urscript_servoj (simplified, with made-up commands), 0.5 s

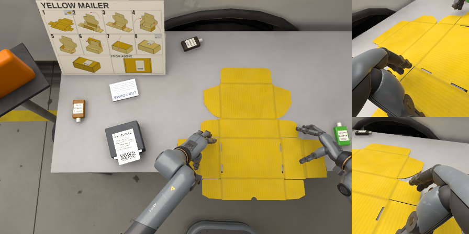R joints 10 42 -27 102 46 -42 42, 588 -177 49, 2 55 -83, 100 -2 1, 96, tips 17 -13 122, 29 106 123, 6 107 125, -17 101 123. L joints 18 57 -37 107 67 -42 12, 544 185 47, -13 -31 -94, -89 46 -3, 96, tips 17 13 122, 29 -106 123, 6 -107 125, -18 -103 122. Torso joints 677. Base. Camera 423 293 1014, 25 0 -97, 4 -100 1
right: servoj([0.1753, 0.7277, -0.4692, 1.7829, 0.8006, -0.7336, 0.7258])
right: rq_move(0)
right: set_thumb([0.017, -0.013, 0.122])
right: set_index([0.029, 0.106, 0.123])
right: set_middle([0.006, 0.107, 0.125])
right: set_ring([-0.017, 0.101, 0.123])
left: servoj([0.3097, 0.9992, -0.6540, 1.8589, 1.1747, -0.7393, 0.2130])
left: rq_move(0)
left: set_thumb([0.017, 0.013, 0.122])
left: set_index([0.029, -0.106, 0.123])
left: set_middle([0.006, -0.107, 0.125])
left: set_ring([-0.018, -0.103, 0.122])
set_torso([0.677])
set_base([0.000, 0.000, 0.0000])

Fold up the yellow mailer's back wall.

right: servoj([0.4131, 0.6630, -0.3656, 1.3281, 1.3583, -0.6472, 0.4068])
right: set_index([0.029, 0.106, 0.124])
right: set_ring([-0.018, 0.107, 0.121])
left: servoj([0.3983, 0.7867, -0.8465, 1.9186, 0.7221, -0.8473, 0.3627])
left: set_ring([-0.018, -0.107, 0.121])
set_base([0.000, 0.000, 0.0001])
